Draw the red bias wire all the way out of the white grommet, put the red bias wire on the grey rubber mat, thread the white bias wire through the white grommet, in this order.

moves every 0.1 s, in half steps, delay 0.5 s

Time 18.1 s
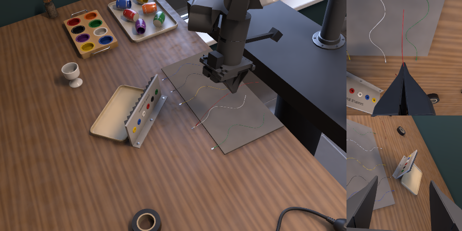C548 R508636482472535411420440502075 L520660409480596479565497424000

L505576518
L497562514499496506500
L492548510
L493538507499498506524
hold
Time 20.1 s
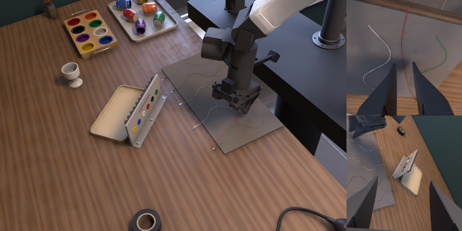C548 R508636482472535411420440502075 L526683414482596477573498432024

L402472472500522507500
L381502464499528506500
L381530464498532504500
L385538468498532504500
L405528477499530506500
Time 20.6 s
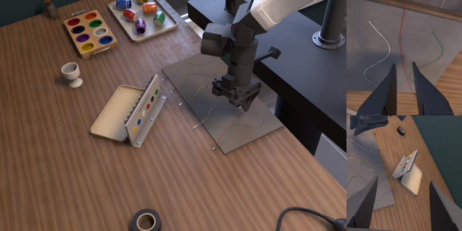C548 R508636482472535411420440502075 L523677414480595478572499431026

L428514486499524506500
L452506495
hold
hold
hold
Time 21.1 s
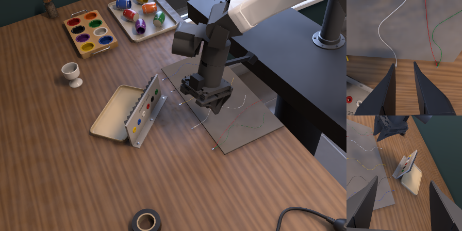C548 R508636482472535411420440502075 L501677407472594480562502422027

hold
L492516498
L494524494502504499496
L494536494501504497500
L495548492502506496494
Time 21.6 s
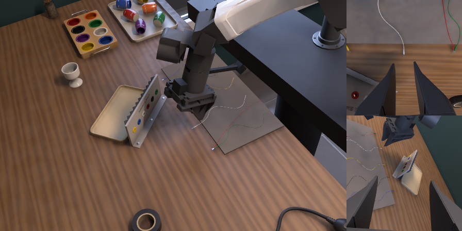C548 R508636482472535411420440502075 L496677407469593481557503418027

L498562489501508494500
L500568488501510494500
L501568487
L501560490
L498548494
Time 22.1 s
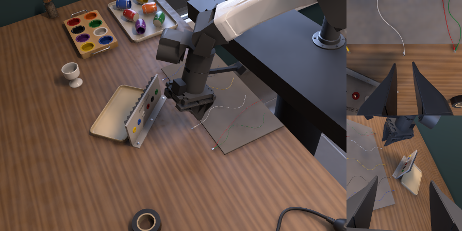C548 R508636482472535411420440502075 L495678406468593482556503417019

L500538496
hold
hold
hold
L500532496502502499481
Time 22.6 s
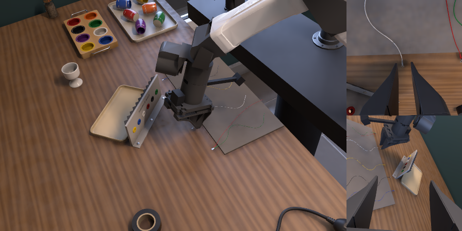C548 R508636482472535411420440502075 L495686405469593483553502415019

hold
hold
hold
hold
hold
L510532496
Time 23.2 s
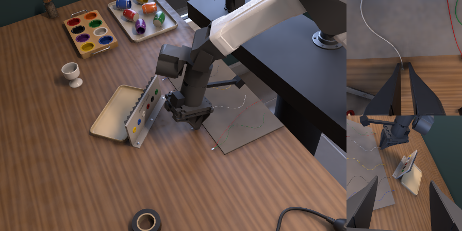C548 R508636482472535411420440502075 L494686405468593483552503415001

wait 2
L507526493
L504520491
L496516486
L486512481
L473510477
L463508476
L466508476
L473510479
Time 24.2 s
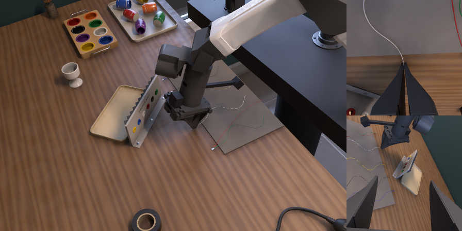C548 R508636482472535411420440502075 L493686405467593484552504414001

L485514484
L496516486500502493523
hold
hold
L502514496
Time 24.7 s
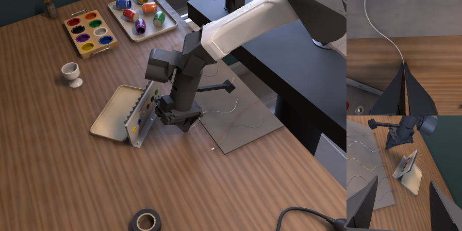C548 R508636482472535411420440502075 L486685401466593484552504415001

hold
hold
hold
hold
hold
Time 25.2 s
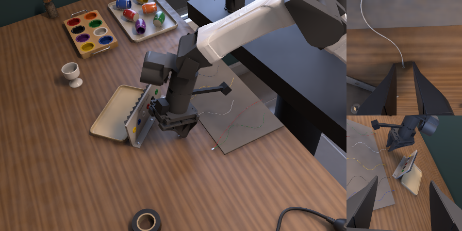C548 R508636482472535411420440502075 L485685400467593484552504415024

L504502500499494498500
L509492506498488501500
L517484513497474502500
L527478516496462505496
L537476521494454506500
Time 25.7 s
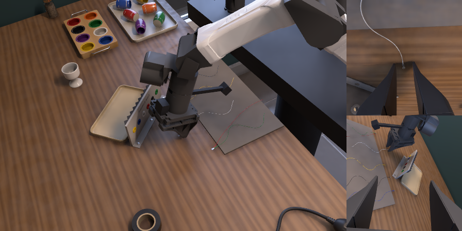C548 R508636482472535411420440502075 L485685400467593484552503415024

L541476528493448507500
L537476529494444509500
L531480523492442510497
L529494512493448507500
L528510504492456503500
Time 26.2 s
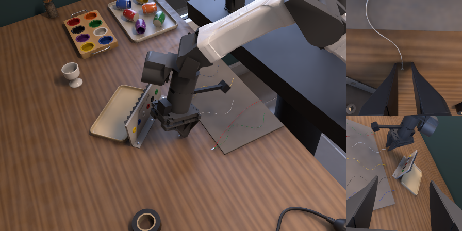C548 R508636482472535411420440502075 L488685402469592478564503423020

L519520497
L511528495
L507530496496488500500
L508532497
L507532500
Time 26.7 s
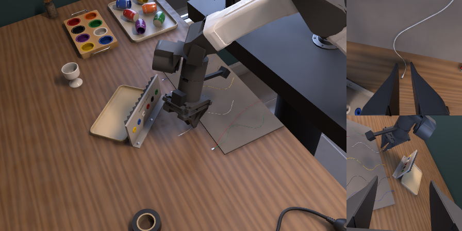C548 R508636482472535411420440502075 L493685407474591468580503441017

hold
hold
L509532499499498498483
hold
L507532500499498498500
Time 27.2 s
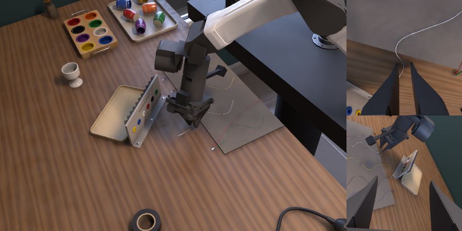C548 R508636482472535411420440502075 L493685407474590465585504447017

hold
hold
hold
L504512502500498500500
L498490504499500503500
L494468502501502502500
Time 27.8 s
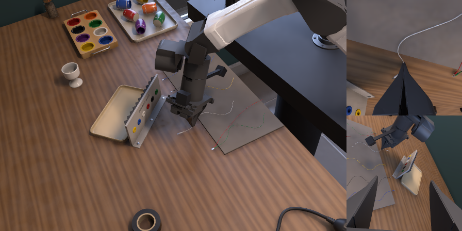C548 R508636482472535411420440502075 L493685407474590465585504447000

L489444497502508503500
L480424498503518508500
L471410499503528512500
L471408499503540512500
L473418495504548510500
L477438491502552506500
L481456488500556504500
L484468489500558504500
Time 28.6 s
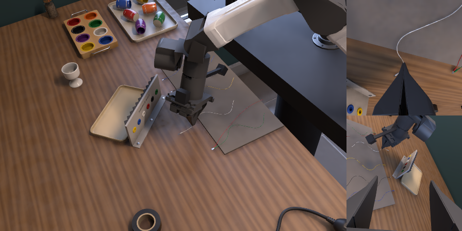C548 R508636482472535411420440502075 L493682406473590466582503443000

L485474491500560504500
L486478492500562504500
L483476492502562506500
L477474493503562508500
L474472493501562509500
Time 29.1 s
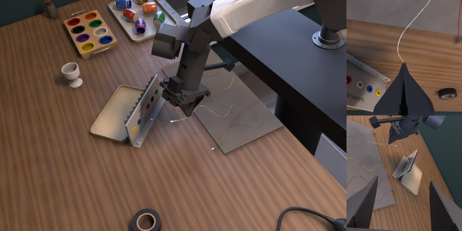C548 R508636482472535411420440502075 L490673404463590476562505422000

L472478494501562509500
L473486495502562506500
L479494497502558503500
L485500495502554499500
L486500497502544499500
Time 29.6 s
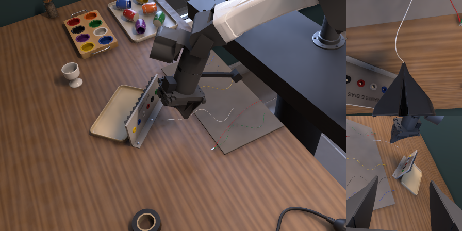C548 R508636482472535411420440502075 L488673402458590489535504406000

L489504497502534499500
hold
hold
hold
L501514497500506496500
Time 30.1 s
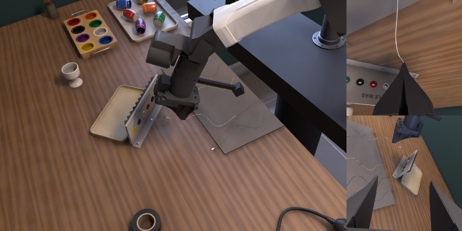C548 R508636482472535411420440502075 L486671401455589502506505400000

hold
hold
hold
hold
L497514499497506495500
